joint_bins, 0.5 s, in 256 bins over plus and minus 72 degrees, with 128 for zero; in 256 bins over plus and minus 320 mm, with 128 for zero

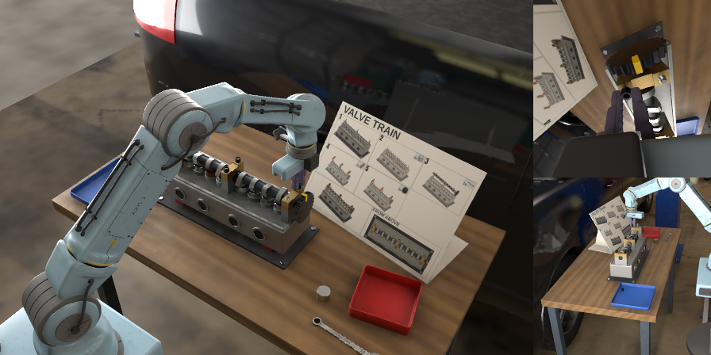R joints 18 39 3 77 -24 75 64, 629 -166 195, 0 -1 -100, -99 17 -1, 12. Torso joints 493. Base. Camera -224 -666 1030, 63 44 -64, 57 -82 0

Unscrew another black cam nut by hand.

142 129 152 130 110 129 35 0 128 128 128 128
